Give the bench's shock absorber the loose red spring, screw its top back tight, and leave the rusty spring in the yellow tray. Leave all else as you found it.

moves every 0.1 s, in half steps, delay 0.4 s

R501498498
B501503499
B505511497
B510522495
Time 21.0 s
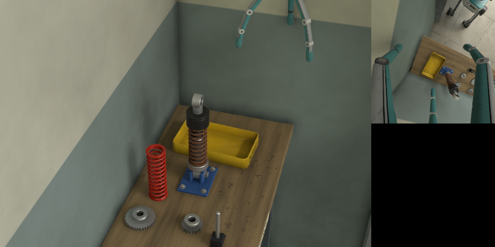C538 R547687566500600500463500407175t500404700i583548700m417548700e624621514

B515533493
R495496485 B519543490
B523551488
B526556487
B528559486
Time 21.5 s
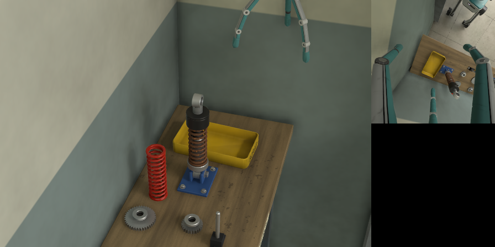C538 R544688564500600499462499408175t500404700i583548700m417548700e621621512

B529560486
B528560486
B527557487
B525553487
B522547489
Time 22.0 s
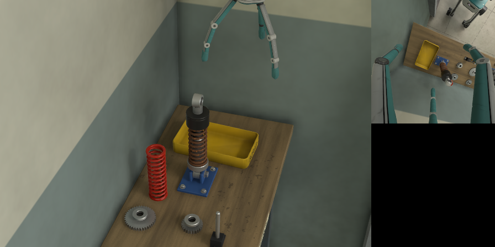C538 R525687548500600500458500409175t500404700i583548700m417548700e602621494

B518539491
B513529493
B508518496
hold
hold
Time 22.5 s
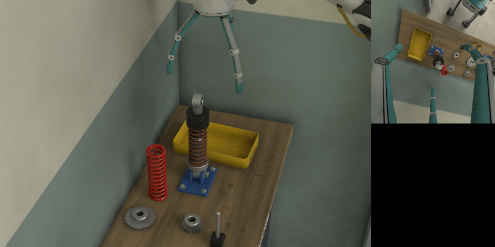C538 R506687534500600500454500411175t500404700i583548700m417548700e580621478

hold
hold
hold
hold
hold
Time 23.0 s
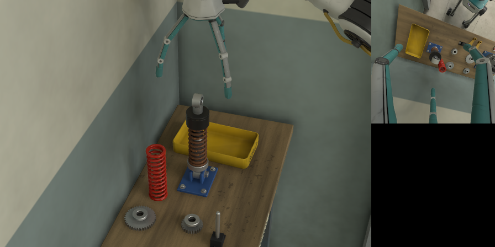C538 R503687532500600500453500412175t500404700i583548700m417548700e574621473

hold
hold
hold
hold
R503498497 B500500500
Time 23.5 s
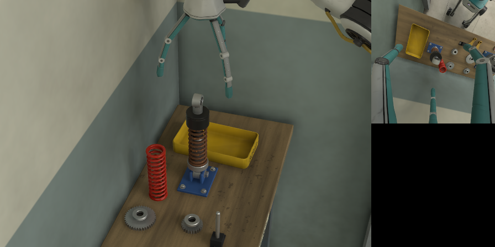C538 R503687532500600500453500412175t500404700i583548700m417548700e574621473

R506498498 B501501500
R506498500 B501502500
R508496500 B502503500
R511496501 B502504500
R513496502 B503505500
R514498504 B503506500
R516498505 B504507500
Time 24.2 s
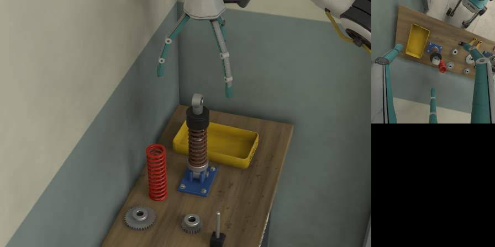C538 R503687532500600500453500412175t500404700i583548700m417548700e574621472

R519498507 B505508500
R521498508 B505508500
R524498509 B505509500
R526496511 B506509500
R527496513 B506510500
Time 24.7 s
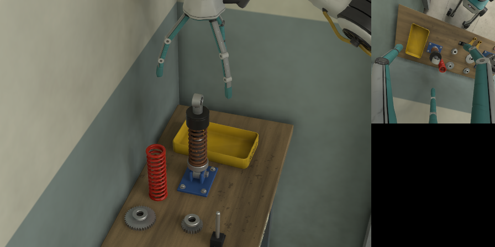C538 R502687532500600500453500412175t500404700i583548700m417548700e572620470

R527498513 B506511500
R529498514 B507512500
R531496513 B508512500
R531498513 B508512500
R534498517 B508513500
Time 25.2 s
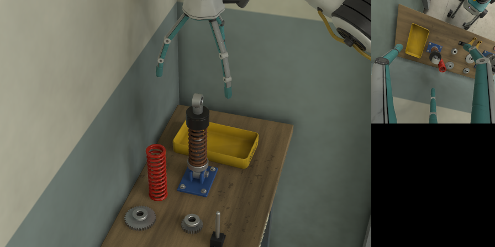C538 R502687532500600500453500412175t500404700i583548700m417548700e568618466

R537496518 B508514500
R537498518e513490515 B508514500
R536498516e513488515 B508514500
R539496517 B509514500
R539496519 B509515500
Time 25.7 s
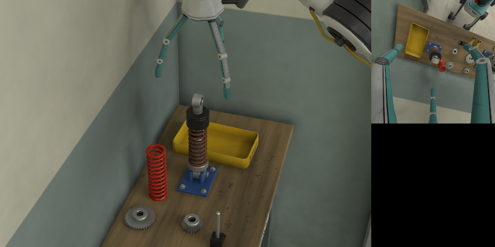C538 R502687532500600500453500412175t500404700i583548700m417548700e564615462

R539498519 B509515500
R539498519 B509515500
R539496517 B509515500
R539496519 B509516500
R539498519 B509516500
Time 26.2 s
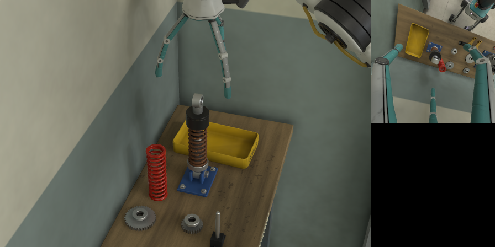C538 R502687532500600500453500412175t500404700i583548700m417548700e559612458

R539498519 B509515500
R539498519 B509515500
R539496519e515492521 B509515500
R539496519e515492523 B509514500
R537496518 B509514500
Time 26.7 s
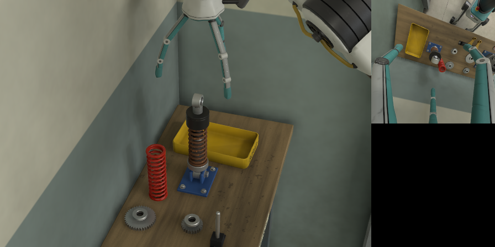C538 R502687531500600500453500412175t500404700i583548700m417548700e554610454

R537498518 B508514500
R534498517 B508514500
R534496515 B508513500
R534496515 B508513500
R532498515 B507512500
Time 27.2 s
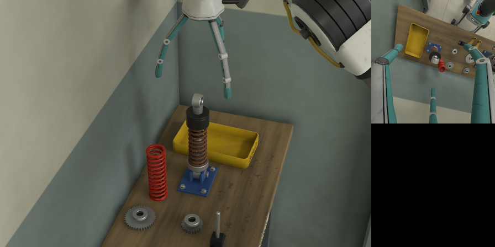C538 R502687531500600500453500412175t500404700i583548700m417548700e550607452

R532498515 B507511500
R529498514 B507511500
R527498515 B506511499
R524498511 B505510499
R526494509 B505509500
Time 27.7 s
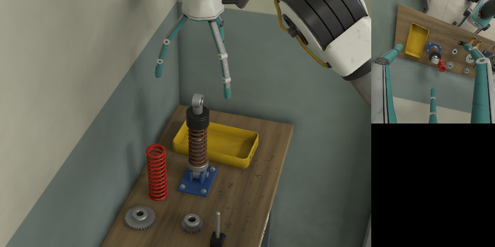C538 R502687531500600500453500412175t500404700i583548700m417548700e545605449

R524496509 B505508501
R519498509e510498520 B505507500
R517498507 B504506500
R516496505 B504506500
R516496504 B503505500
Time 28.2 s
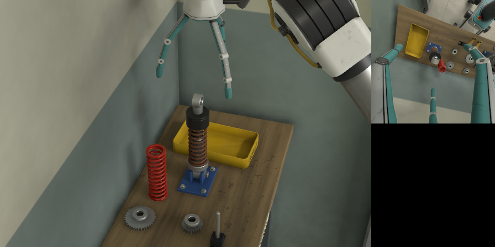C538 R502687531500600500453500412175t500404700i583548700m417548700e542604448

R511498503 B502504500
R511498501 B501503500
B501502500
B501501500
hold
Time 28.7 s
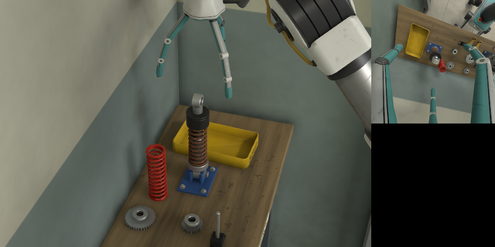C538 R502687532500600500453500412175t500404700i583548700m417548700e540603448

R502498499
hold
hold
hold
hold
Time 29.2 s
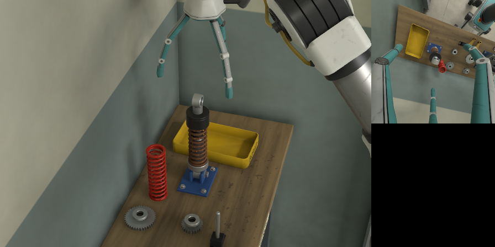C538 R503687532500600500453500412175t500404700i583548700m417548700e540603447

R501498496500506500500t500506500i495497500m505497500
R501498496500512500500t500512500i490494500m510494500e480514498
R498498494500520500500t500512500i490494500m510494500e468522491
R498498494502526499500t500511500i491495500m509495500
R496500493502534499500t500511500i490495500m510495500
R496500493500540500500t500511500i491495500m509495500
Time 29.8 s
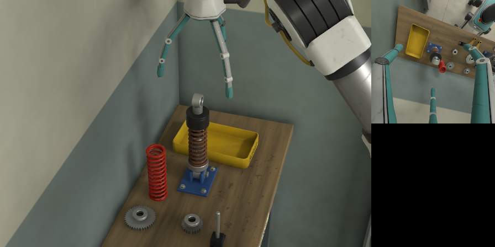C538 R503687532500600500452500412175t500406700i582547700m418547700e540603447

R496500493500546500500t500511500i491495500m509495500
R496502493500548500500t500511500i491494500m509494500
R496502493500548500500t500511500i491494500m509494500
R496502493501548502500t500511500i490494500m510494500e489512503
R496500493500548500500t500511500i490495500m510495500e493510504
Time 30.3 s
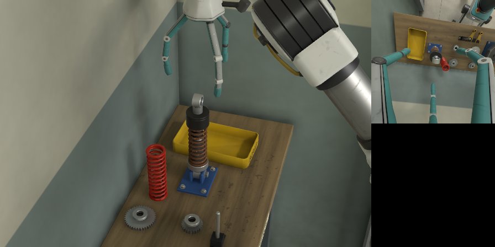C538 R502688531500600500436500423135t500427700i564537700m436537700e534607444

R496500493500548500500t500511500i490495500m510495500e492510502
R496500493500546500500t500512500i490494500m510494500
R496502493500546500500t500505500i491495500m509495500
R496502493500548500500t500504500i496497500m504497500
R496500493502548499500t500503499i497498499m503498499
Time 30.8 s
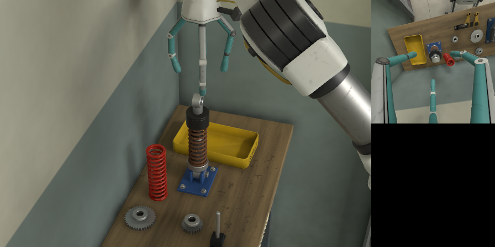C538 R501689531500600500413500450099t500445700i549528700m451528700e531609442

R496502493502548499500t500511498i489494498m511494498
R496500493500548500500t500503500i496498500m504498500
R496502493500548500500t500497501i502501501m498501501e487516504
R496502493500548500500e487516504
R496500493500548500500
